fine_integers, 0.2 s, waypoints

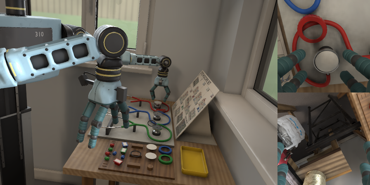R 534 -69 244, 0 0 -100, 0 100 0, 112, tips 19 -66 131, 19 66 131, -19 66 131, -19 -66 131. L 295 714 69, 1 -4 -100, -93 -36 0, 53, tips 19 35 131, 19 -34 131, -19 -34 131, -19 34 131. Base. Camera 869 -474 522, -49 81 -31, 83 54 9
53447,-6866,24420,1,-31402,33,11170,1858,-6585,13116,1857,6569,13122,-1857,6569,13122,-1857,-6569,13122,29487,71399,6874,25656,-17638,501,5295,1884,3490,13096,1857,-3424,13127,-1857,-3411,13123,-1857,3405,13121,0,0,0

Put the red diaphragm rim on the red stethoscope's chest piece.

53470,-6863,24409,1,-31407,24,11170,1858,-6583,13117,1857,6567,13123,-1857,6567,13123,-1857,-6566,13123,31802,69534,7266,25516,-16323,2036,5744,1884,3672,13088,1857,-3704,13115,-1857,-3685,13112,-1857,3678,13110,8,-8,-3
